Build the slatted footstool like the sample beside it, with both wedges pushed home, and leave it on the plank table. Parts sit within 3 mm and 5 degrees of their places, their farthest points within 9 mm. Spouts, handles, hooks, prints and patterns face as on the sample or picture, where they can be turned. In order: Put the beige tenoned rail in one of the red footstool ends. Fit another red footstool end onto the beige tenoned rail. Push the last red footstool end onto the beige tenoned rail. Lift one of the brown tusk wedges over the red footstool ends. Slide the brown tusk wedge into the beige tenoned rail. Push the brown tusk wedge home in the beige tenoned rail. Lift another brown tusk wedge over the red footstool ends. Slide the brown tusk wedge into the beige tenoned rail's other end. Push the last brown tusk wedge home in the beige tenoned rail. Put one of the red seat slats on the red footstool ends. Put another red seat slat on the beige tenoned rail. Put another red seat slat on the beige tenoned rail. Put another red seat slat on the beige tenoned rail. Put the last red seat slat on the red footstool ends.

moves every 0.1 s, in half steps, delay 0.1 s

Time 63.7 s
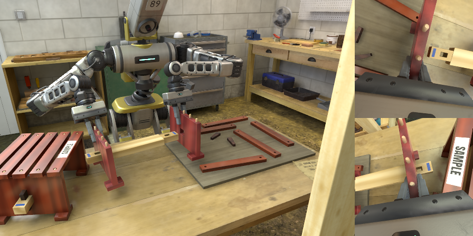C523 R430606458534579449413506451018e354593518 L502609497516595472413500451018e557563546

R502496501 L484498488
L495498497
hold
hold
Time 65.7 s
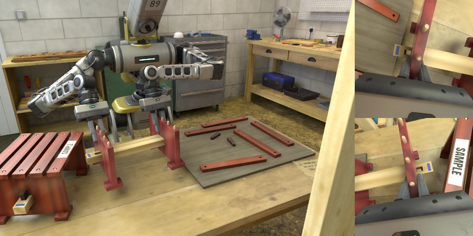C523 R430606458530579446413499451018e355593516 L482609483519594473413503450018e535562532

hold
R517508514500496493500 L491504503
R517520518 L499516509
R517530518502498494500 L507526514
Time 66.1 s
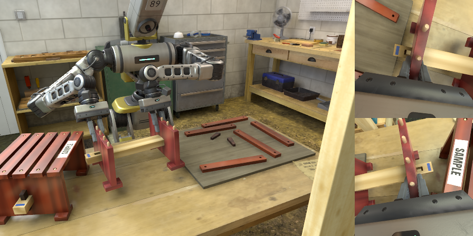C523 R431607458529579446413499451018e355593516 L482610483519594473413503450018e535562532

R514532516502500494500 L511530516
R510528511 L507528512498500503500
R504520505 L501520506
R501516503 L499516502499500502500
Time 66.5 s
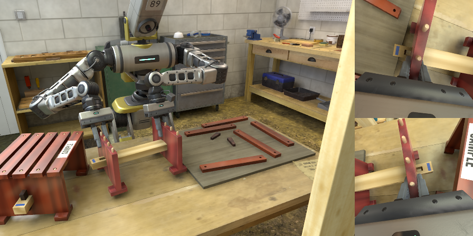C523 R433614461531579447413501451018e355596520 L484616486517595472413500451018e539566535

R501514503 L499514502
R502508501 L500508500
hold
hold
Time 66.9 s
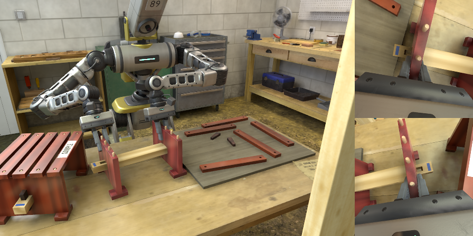C523 R433617461531579447413501451018e355597521 L484620486516595472413500450018e540568535

R502500501
R502500501499498497500
L498498499
hold
hold
R502504501502498501522 L498500499500500500522
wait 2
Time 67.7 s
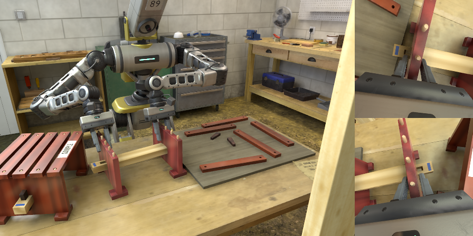C523 R433617461531579448413501450040e355597521 L484620486516595472413500450040e539568535

hold
R500490500 L500492500
R500476500 L500478500
R506452499497498501500 L501456498
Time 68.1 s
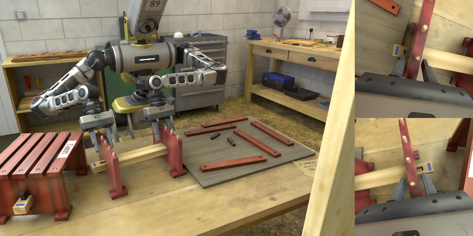C523 R433616461531579448413501450040e355597521 L484618486516595472413500450040e539568535

R516430498493494503500 L502430497
R530424498489486510500 L513422487502504501500
R546434499484478514500 L535434475503508502500
R555452495481474514492 L560462484504510500494
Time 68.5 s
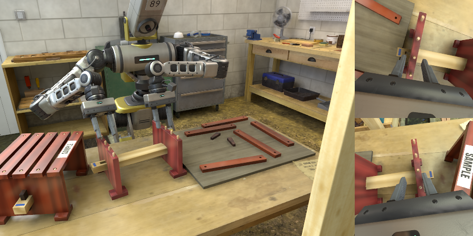C523 R438602461532577445418494444040e359594513 L486604484515595472412500452040e540561534

R559466497480474513500 L579498510504512500500
R559474497479474515500 L589522531505514503500
R559478497480472516500 L592532542505512503500e580510564
R557478501480472516500 L590534546504512500500e574508569
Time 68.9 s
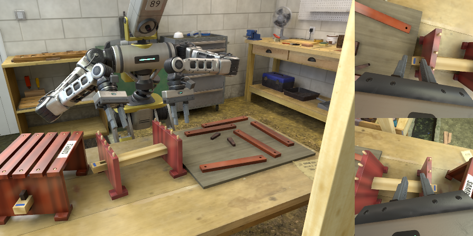C523 R451594460535572440432475431032e370593503 L504604487511596474408500461034e553560542

R554478504479474515500 L587534546504512500500e567518574
R554478508480474513500 L587536546504512500500e562520580
R552478515480472513500 L588536545504512500500e556514583
R552476519479472515500 L588534547504512500500e549508586
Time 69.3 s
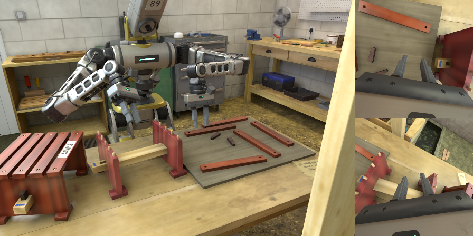C523 R463589461539567437451457424032e379592497 L523612497508597476405500469034e568563559

R550476522480474516500 L588534547504510500500
R548478526481474514500 L587534546504510500500
R545478529480474513500 L587534546506512502500
R543478533479472515500 L582536543503512502500
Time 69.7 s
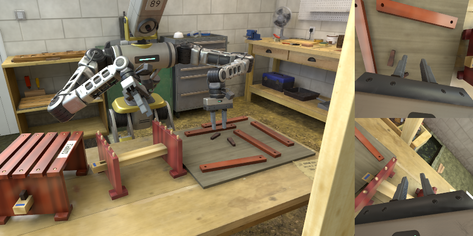C523 R474584467545562436473441424032e388589493 L543619507505598479403501478034e578565578

R542478534480472516500 L575540539503510502500
R541478536481474514500 L557540530
R540480538481474514500 L530536517503504499500
R534482536482476513500 L510526506
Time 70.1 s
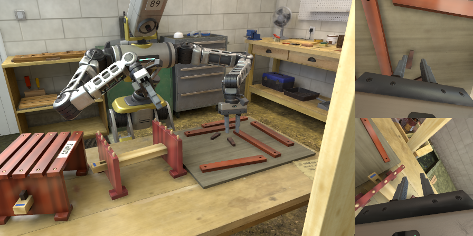C523 R483580474551558436496428431032e395585489 L557628515503598481401500484034e581566592

R525486528486482510500
R516492520491488506500 L500502500
hold
hold
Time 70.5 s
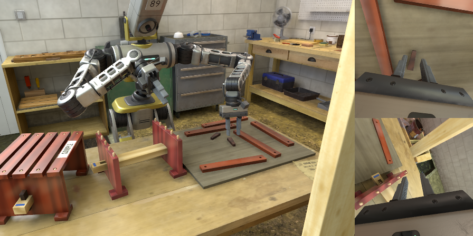C523 R488577480555555438509422438032e400582487 L558630515503598481401500485034e581567593

hold
R507496507496494502500 L501512498
R516490520491488506500 L501526498
R527484532486482510500e526464488 L501536498
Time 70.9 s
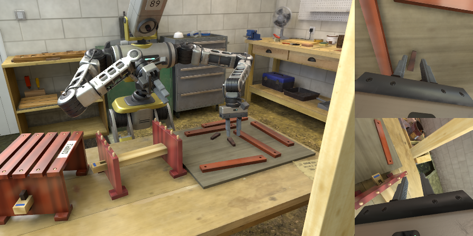C523 R489577481556555438512421440032e401582487 L558632515503598481401500485034e581567593

R535482542481476514500e529456485 L501538498
R537480545480474516500e538460489 L500536500
R538480548480472516500 L498528499500500500466
R539480546479472515500 L500516500
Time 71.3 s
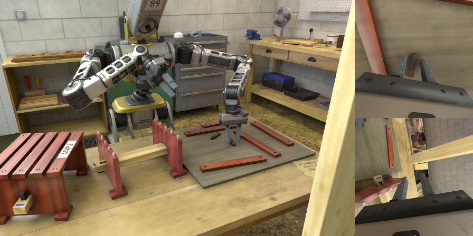C523 R496572490561553441530416455032e408574485 L558640515503598481401500485034e580570592

R537480545479472515500 L500502500
R536482547480472516500 L500488500
R535482546481474514500 L497470498499498502500
R528486537485480512500 L489448491501490506500
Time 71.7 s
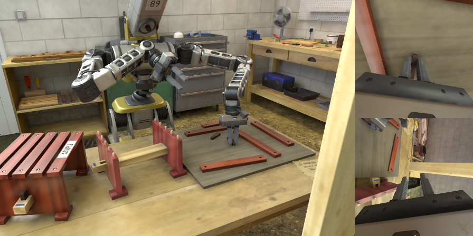C523 R505568500567552447547415477032e417567484 L558639515503598481401500484015e580570591

R520488525490486508500 L479432484508484510500e500476474
R511494512495492504500 L470428476511478512500
L465432473512472515500
L461434472513472518500
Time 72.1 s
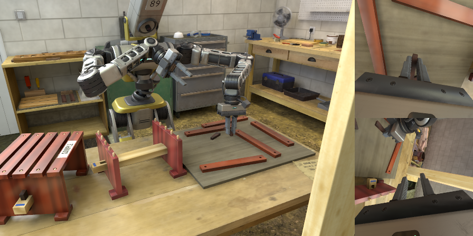C523 R508566505569552449553416487032e422562485 L552625511498599487405494471015e580566587

L462436471513472518500
L462436471514472516500
L462436471514472516500
L462436471513472518500
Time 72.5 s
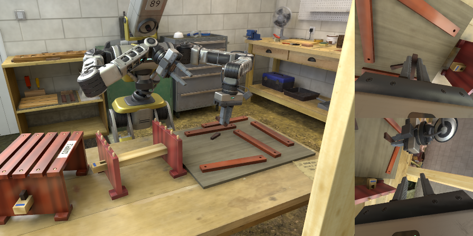C523 R508566505569552449553416487032e422562485 L544611504487599495415486450015e577563576

L462436471513472518500
L463436469514472516500
L463436469512472515500
L462436471511472516500
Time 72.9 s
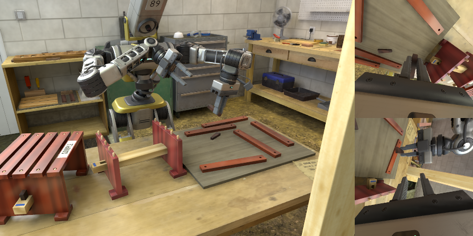C523 R508566505569551449553416487032e422562485 L536596498475597501430482431015e573559566

L460434474513472518500
L455434481512474515500
L453440491510480511500
L462456504505488508500
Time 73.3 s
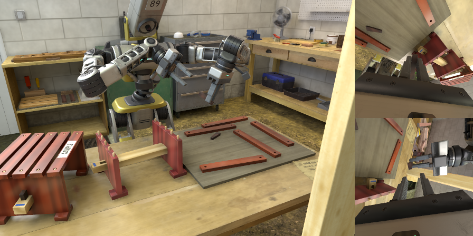C523 R508566505569552449553416487032e422562485 L526582493464593503447482417015e568553558

L475474510
L487490509
hold
hold
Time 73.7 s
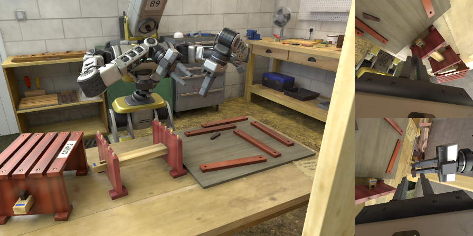C523 R508566505569551449553416487032e422562485 L521577494461592503451482415015e567551556

hold
R506506494498500499500
R513512487498498499500
R520518484498498499500
R524520482497498498500
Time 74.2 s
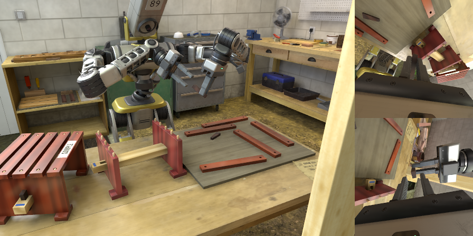C523 R510568504570551449553416488032e422563485 L521577494461592503451481415015e567551556

R525518483
R522516484
R520514487
R516512489
